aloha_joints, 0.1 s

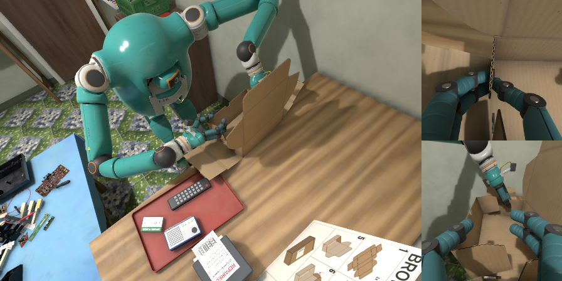R joints 55 42 -28 107 117 -51 22, 443 37 936, -9 99 -11, 98 11 15, 52, tips 0 -35 145, 12 33 146, -12 34 146. L joints 93 91 -76 137 -128 68 -6, 493 274 876, 57 4 -82, 7 -100 0, 0, tips 0 6 145, 12 -8 145, -12 -8 147. Torso joints 402. Base. Camera 883 -214 1523, -53 25 -81, 60 78 -16
[1.616, 1.593, -1.325, 2.390, -2.240, 1.186, -0.099, 0.00, 0.000, 0.006, 0.145, 0.012, -0.008, 0.145, -0.012, -0.008, 0.147, 0.952, 0.729, -0.494, 1.871, 2.042, -0.889, 0.382, 0.41, 0.000, -0.035, 0.145, 0.012, 0.033, 0.146, -0.012, 0.034, 0.146, 0.402, 0.000, 0.000, 0.000]

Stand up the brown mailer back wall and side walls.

[1.610, 1.587, -1.332, 2.375, -2.236, 1.179, -0.105, 0.00, 0.000, -0.016, 0.132, 0.012, 0.009, 0.138, -0.012, 0.014, 0.135, 0.954, 0.727, -0.496, 1.867, 2.041, -0.887, 0.384, 0.41, 0.000, -0.035, 0.145, 0.012, 0.034, 0.146, -0.012, 0.034, 0.146, 0.402, 0.000, 0.000, 0.000]
